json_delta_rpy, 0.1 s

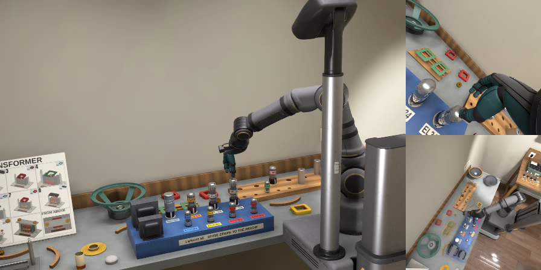R 412 271 177, 0 0 -100, 100 -2 0, 38, tips 13 14 105, 18 64 105, 3 65 106. Base. Camera -1118 843 793, 92 -29 -28, -31 -95 -5

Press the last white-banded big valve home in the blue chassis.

{"arm": {"position": {"x": 0.1, "y": 0.1, "z": -4.7}}}
